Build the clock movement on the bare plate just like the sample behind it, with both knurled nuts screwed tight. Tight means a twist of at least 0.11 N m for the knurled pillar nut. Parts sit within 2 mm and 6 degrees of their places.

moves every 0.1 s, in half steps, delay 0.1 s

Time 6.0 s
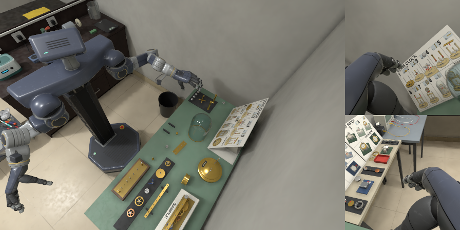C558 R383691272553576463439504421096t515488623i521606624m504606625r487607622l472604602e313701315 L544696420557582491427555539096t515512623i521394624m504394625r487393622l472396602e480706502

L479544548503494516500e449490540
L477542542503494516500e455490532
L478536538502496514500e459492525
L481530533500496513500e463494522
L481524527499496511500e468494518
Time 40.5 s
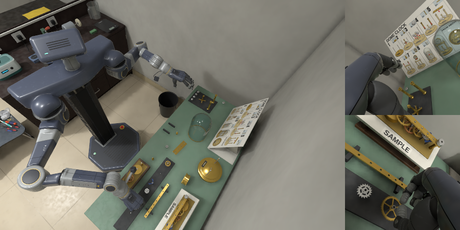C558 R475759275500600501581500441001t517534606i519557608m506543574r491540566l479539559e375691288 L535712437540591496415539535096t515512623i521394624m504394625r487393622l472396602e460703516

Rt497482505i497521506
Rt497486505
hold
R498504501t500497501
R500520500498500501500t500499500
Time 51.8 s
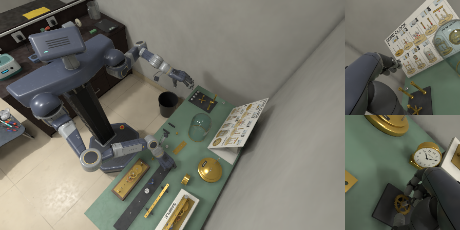C558 R514771329500600499581500441020t517522607i517571608m506543575r490540566l479539560e422702311 L535712437540591496415539535096t515512623i521394624m504394625r487393622l472396602e459703516

Rt500501500i500495500
Rt501503500i501495500
Rt501504500i500500499
Rt501504500i500501500
Rt500504500
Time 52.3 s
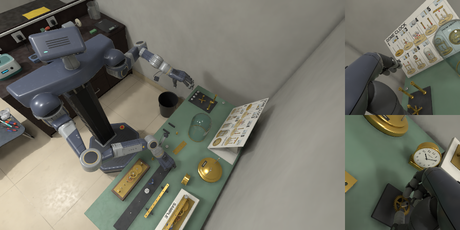C558 R514771329500600499581500441014t517526607i517567608m506543575r490540566l479539560e422701311 L535712437540591496415539535096t515512623i521394624m504394625r487393622l472396602e459703516

Rt500500499i501497499m500500499
Rt500501498i501494498m500500497r500500497l500500498
hold
R496492501t500503499m500500497r500500497l501500497
R496486501m500500497r500500497
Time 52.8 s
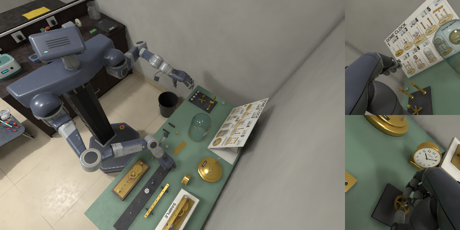C558 R514771328500600499581500441014t518526606i517567608m506543572r490540564l478539558e422701311 L535712437540591496415539535096t515512623i521394624m504394625r487393622l472396602e459703516

R496482501m500500497r500500497l501501498e501484498
R496482501i501495498m500500497r500500497l500500498
R498478501
R498474501m500500497r500501498l500500498
R498468499
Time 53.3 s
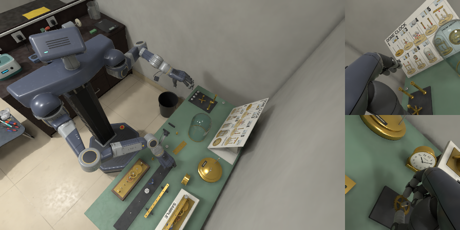C558 R514766329500600499581500441014t517526607i518567608m506543568r490540560l479540555e422698310 L535712437540591496415539535096t515512623i521394624m504394625r487393622l472396602e459703516

R498466499
R498478499m500501499r499501499l500501499
hold
hold
R481486491
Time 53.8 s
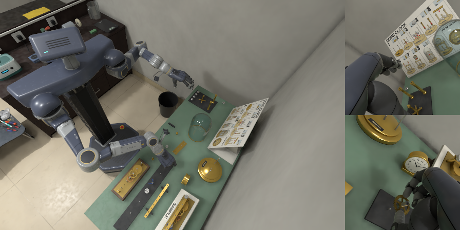C558 R514761329500600499581500441014t518526607i518567608m506544565r490541558l478541553e422696309 L535712437540591496415539535096t515512623i521394624m504394625r487393622l472396602e459703516

R463474482
R446464472e459478462
R431462466499500502500e447470455
R421466459e436472453
R414476457e426480455
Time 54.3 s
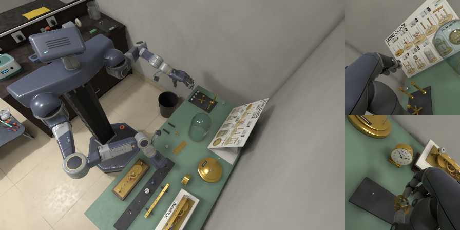C558 R501754322499600499581500441014t518526607i518567608m506544565r490541558l478541553e413691301 L535712437540591496415539535096t515512623i521394624m504394625r487393622l472396602e459703516

R411484456499500502500
R410496456
R409502454e413496468
R411500454499502502500e411490475
R411498456e411490481
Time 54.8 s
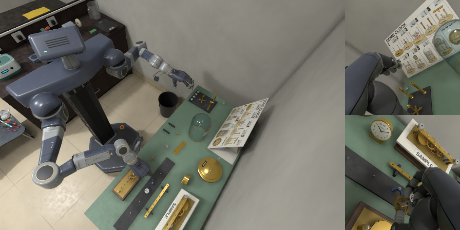C558 R477751310498600497581500441014t518526607i518567608m506544565r490541558l478541553e390688290 L535712437540591496415539535096t515512623i521394624m504394625r487393622l472396602e459703516

R415498459499500502500e406490486
R425500464e421488494
R441504472
R458508479
R473512487
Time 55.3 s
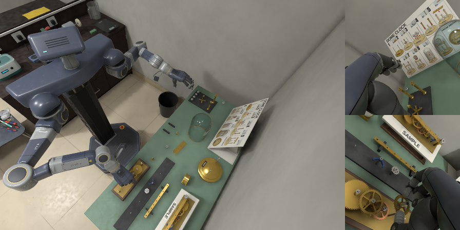C558 R458752301497600497580500440014t518526607i518567608m506544565r490541558l478541553e367686288 L534712437540591496415539535096t515512623i521394624m504394625r487393622l472396602e459703516

R488508495
hold
hold
hold
R498500499498500501500
R499504498496500501500
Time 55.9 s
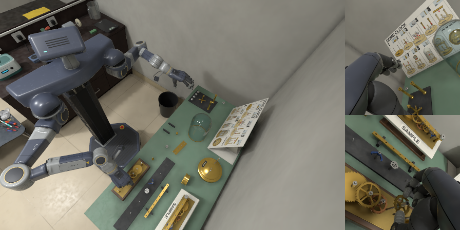C558 R456753300497600497580500441014t518526607i518567608m506544565r490541558l478541553e363687288 L535712437540591496415539535096t515512623i521394624m504394625r487393622l472396602e459703516

R500506500
R498506501
R498506501
R498508501
R498508501
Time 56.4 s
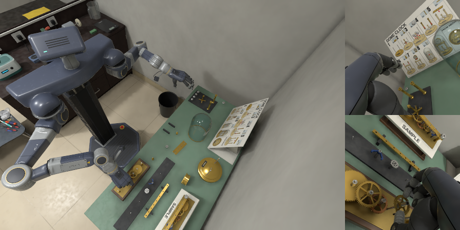C558 R456755299496600495580500441014t518526607i518567608m506544565r490541558l478541553e364688288 L535712437540591496415539535096t515512623i521394624m504394625r487393622l472396602e459703516

R498506501
hold
hold
hold
R498510501
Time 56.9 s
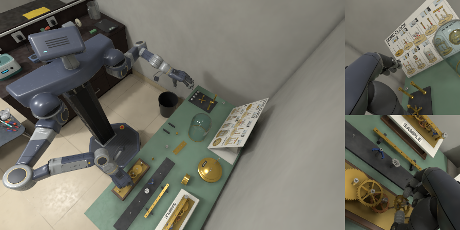C558 R456757299496600495580500441014t518526607i518567608m506544565r490541558l478541553e364688288 L535712437540591496415539535096t515512623i521394624m504394625r487393622l472396602e459703516

R498520501
R498526501
R498524501e506508500
R498522501e506508500
R498518501t499502499i500496499
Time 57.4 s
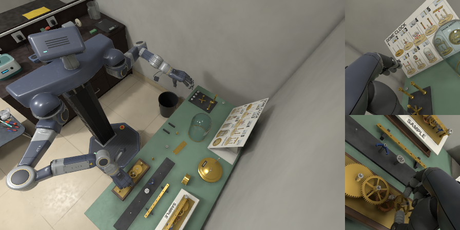C558 R456762299496600495580500441014t518526607i518567608m506544565r490541558l478541553e365691288 L535712437540591496415539535096t515512623i521394624m504394625r487393622l472396602e459703516

R498510501t500501500i500499500
R498502501t500499500i500501500
Rt500497500i500502500
Rt500496500i500504500
Rt499493501i499508500m500499503r500500502l500500502
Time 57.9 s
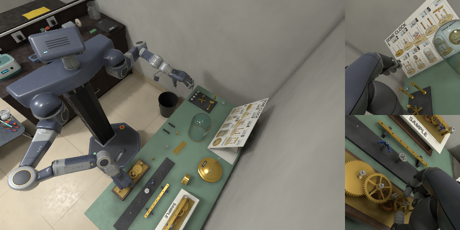C558 R456764299496600495580500441017t517524607i517568608m506544565r490541558l478541553e365693288 L535712437540591496415539535096t515512623i521394624m504394625r487393622l472396602e460703516

Rt499495500m500499505r500498503l500500503
Rm500500506r501498504l500500503
Rm500500505r501498503l501498503
Rm500500504r500500502l501498503
Rr500500502l501499503
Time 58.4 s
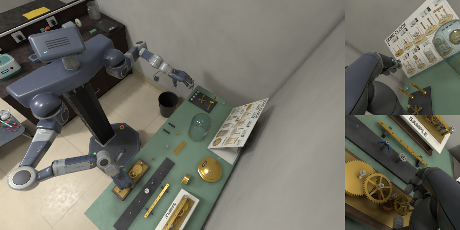C558 R456764299496600495580500441026t517518607i517575608m506543572r491539563l478540557e365693288 L535712437540591496415539535096t515512623i521394624m504394625r487393622l472396602e459703516

hold
Rr500500502
hold
Rr500501501
R498496501r500501501
R498480501
R500458500t500501500i500499500
R505438496t500503499i500497499r500500499
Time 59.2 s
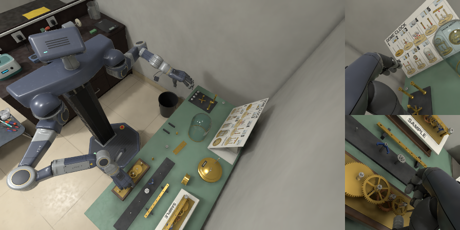C558 R456762299496600495580500441026t517518607i517575608m506543574r490540566l479539559e365692288 L535712437540591496415539535096t515512623i521394624m504394625r487393622l472396602e459703516

R515434493t500502500i500498500r499500500e508456500 Le500500500
R543456485504498499500t500502499i500498499e534474500
R573486472505500496500t500501500i500499500r500500501e554500500
R588504465505500496500i500498500r500501500e565516501
R586510466505500496500t500503499i501496499m500500497r500500497l500500498e566518505
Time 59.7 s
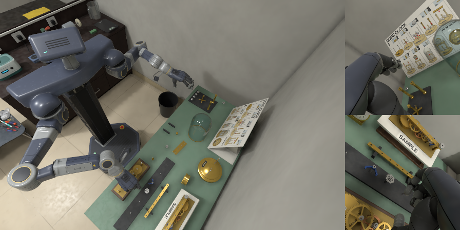C558 R470751294498600498581501441021t517521606i517572607m506543574r490540566l479539559e375687288 L535712437540591496415539535096t515512623i521394624m504394625r487393622l472396602e460703516

R575522471t500499500i500501500m500500501r500500501l500500501e559522507
R558536476501500496500m500500501r500500501l500500501e551532510
R535542485e531528507
R515540493499500498500
R502526499
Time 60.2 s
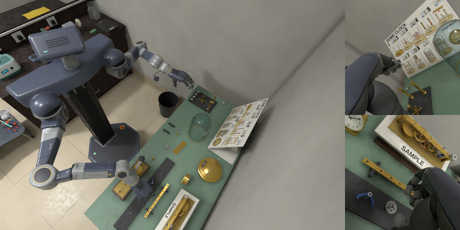C558 R484759288500600500581500441022t517521606i517573607m506543574r490540566l479539560e386692289 L535712437540591496415539535096t515512623i521394624m504394625r487393622l472396602e459703516

hold
hold
hold
R498512499
R498526499
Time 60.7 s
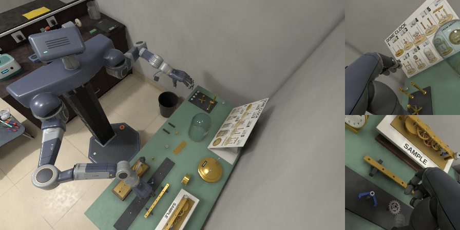C558 R484762288500600500581500441022t517521606i517573607m506543574r490540566l479539560e386694290 L535712437540591496415539535096t515512623i521394624m504394625r487393622l472396602e459703516

R498528501
R498522501
R498516501
R498510501
R498504501
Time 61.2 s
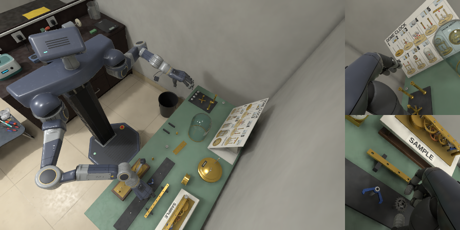C558 R484768288500600500581500441022t517521606i517573607m506543574r490540566l479539560e387698290 L535712437540591496415539535096t515512623i521394624m504394625r487393622l472396602e459703516

hold
hold
Rt500504500i500496500
Rt500505500
Ri501495500
Rt501503500i501495500
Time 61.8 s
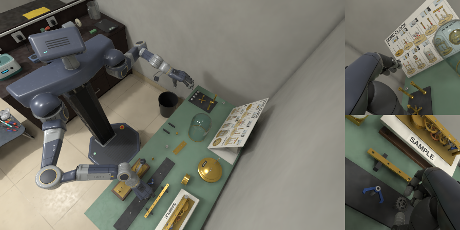C558 R484768288500600500581500441017t517524606i517570607m506543574r490540566l479539560e387698290 L535712437540591496415539535096t515512623i521394624m504394625r487393622l472396602e459703516

hold
Rt500502500i500496500
Rt500502500i500496500
Rt500502500i500496500
Rt500503500i500496500
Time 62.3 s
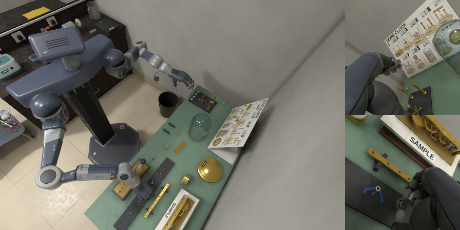C558 R484768288500600500581500441010t517528606i518563607m506543574r490540566l479539560e387698290 L535712437540591496415539535096t515512623i521394624m504394625r487393622l472396602e459703516

Rt500504500i500498500
Rt500501499
Rt501503498i501496498m500500498r500500497l500500498
Rt501504498m500500497l501500497
R498494501t501505498i501494497m500500497r500500497
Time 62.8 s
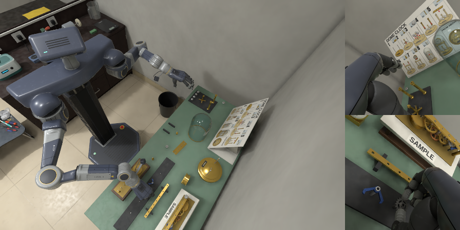C558 R484768288500600500581500441009t518529607i518563608m506543573r490540565l478539559e387698290 L535712437540591496415539535096t515512623i521394624m504394625r487393622l472396602e459703516

R498486501t500504498m500500497r500500497l501501497
R498482501m500500497r500500497
R498482499m500500497r500500497l500500498
R498480499m500500497r500500497l500500498e499484498
R496476501
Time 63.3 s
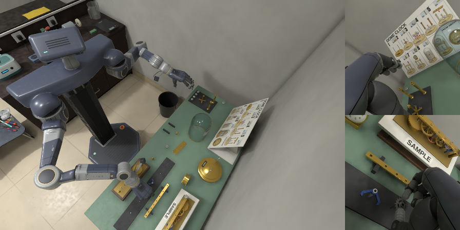C558 R484765288500600500581500441008t518529607i518563608m506543568r490540560l479540555e386697290 L535712437540591496415539535096t515512623i521394624m504394625r487393622l472396602e459703516

R499470502m500500497r500501497l500501498
R498466501
R498476501
Rm500501498r500501499l500501498
hold
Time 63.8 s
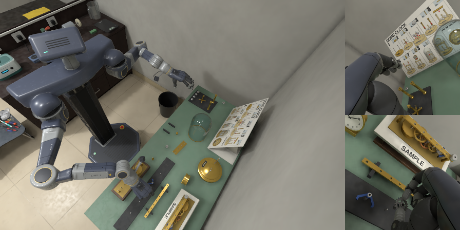C558 R484758288500600500581500441008t518529607i518563608m506544565r490541557l478541552e386693289 L535712437540591496415539535096t515512623i521394624m504394625r487393622l472396602e459703516

hold
R484484503502500499500m500501499r499501499
R466468506504500499500
R447458510506500500500e449472490
R429458513507500502500e436470490
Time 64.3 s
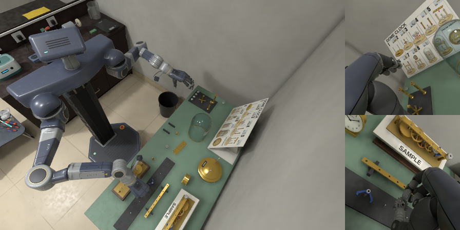C558 R480754289500600502581501441009t518529607i518563608m506545562r490542556l478542551e382691289 L535712437540591496415539535096t515512623i521394624m504394625r487393622l472396602e459703516

R415470515509500502500e424478496
R409486517511500501500e418490499
R417496517509500503500e421496503
R431502514507500504500e437502504
R451510511505500503500e454506506
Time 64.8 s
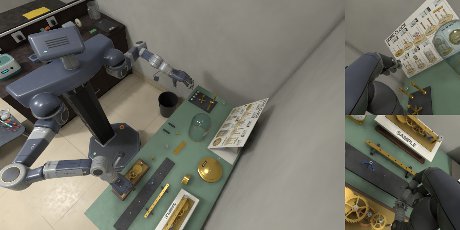C558 R458749294499600509581506441009t518529607i518563608m506545562r490542556l478542551e362686288 L534712437540591496415539535096t515512623i521394624m504394625r487393622l472396602e459703516

R471512507e474504504
R485510505e490504501
Re496502501
hold
hold
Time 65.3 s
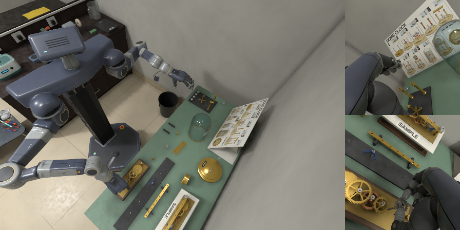C558 R453751295498599511580508441009t518529607i518563608m506545562r490542556l478542551e355687289 L535712437540591496415539535096t515512623i521394624m504394625r487393622l472396602e459703516

R500498500504500499500
R500502500505500496500
R498504501
R498506501
R498506501
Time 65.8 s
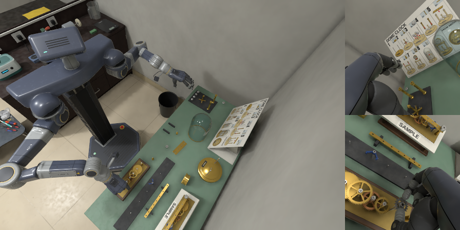C558 R453752295500599513581508441009t518529607i518563608m506545562r490542556l478542551e354689289 L535712437540591496415539535096t515512623i521394624m504394625r487393622l472396602e459703516

R498506501
R498506501
R498506501
R498504501t498504497r500501500
hold
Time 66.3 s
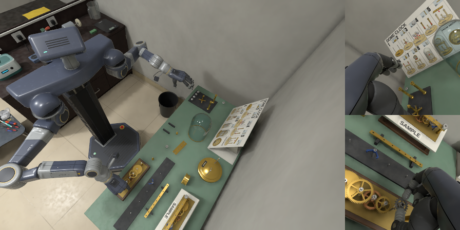C558 R453754295500599513581508441009t518530607i518563608m506545562r490543556l478542551e354690289 L535712437540591496415539535096t515512623i521394624m504394625r487393622l472396602e459703516

hold
hold
R498510501
R498522501e502508499
R499526502e502512499
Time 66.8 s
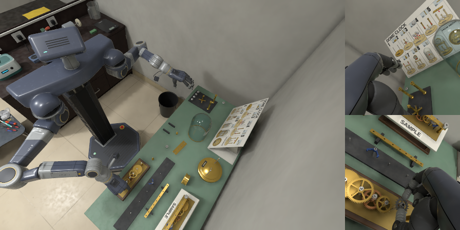C558 R453755295500599513581508441009t516530607i518563608m506545562r490543556l478542551e354691289 L535712437540591496415539535096t515512623i521394624m504394625r487393622l472396602e459703516

R499524502e506512500
R498524501
R498520501t500503499i501495498
R498510501t500501499i500498499
Rt500499500i500501500
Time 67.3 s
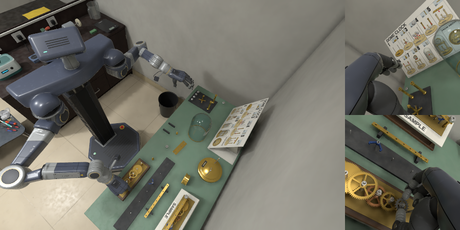C558 R453762295500599513581508441009t516530607i518563608m506545562r490543556l478542551e355694289 L535712437540591496415539535096t515512623i521394624m504394625r487393622l472396602e459703516

R498500501t500498500i500502500
Rt500496501i500504500
Rt499492500i499509500m500499503r500498502l500499502
Rt500494500m500498507r500497504l500499503
Rt500497499m500498507r500498506l501498506
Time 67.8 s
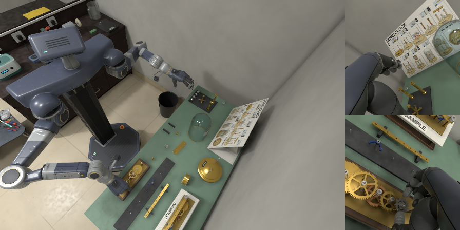C558 R453762295500599513581508441020t516522607i517571608m506544566r490541558l478541552e355694289 L535712437540591496415539535096t515512623i521394624m504394625r487393622l472396602e459703516

Rm500499507l501499504
Rm500500505r500500503
Rr500500502l500500502
Rm500501502r500500502
Rr500500502l500500502
Rr500500502
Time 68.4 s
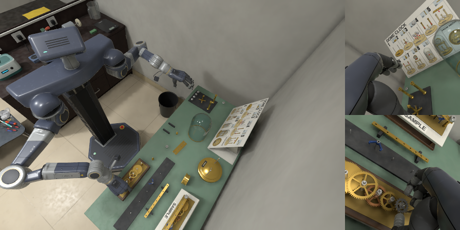C558 R453762295500599513581508441021t516522606i517573608m506544574r490540564l478540558e355694289 L535712437540591496415539535096t515512623i521394624m504394625r487393622l472396602e459703516

Rr500500502
R498494501l501500501
R498476501
R501454502500498500500t500496500i499504499l501499501
R507448504500492500500t499493501i499506500
R516454504499484498500e511470497
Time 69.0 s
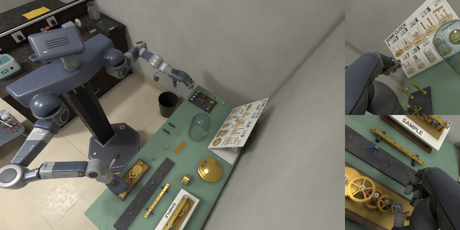C558 R453755295500599513581508442024t516520606i516575608m506544574r490540566l479539560e354692289 L535712437540591496415539535096t515512623i521394624m504394625r487393622l472396602e459703516

R522472504498474499500
R525488505497466497500
R526498505499462496500
R527500507499462496500
R529500506497462497500
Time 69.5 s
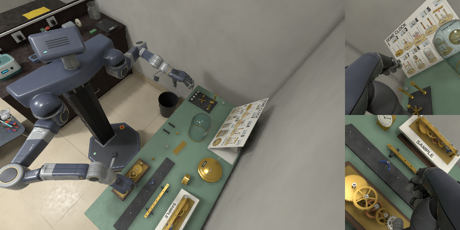C558 R460751296498599511594505468031t515515607i516578608m506544574r490540566l479539560e358689288 L535712437540591496415539535096t515512623i521394624m504394625r487393622l472396602e459703516

R529500506497462497500
R530502508497462497500e529514498
R527502507497462497500
R529500506497462497500
R530500508498462499500
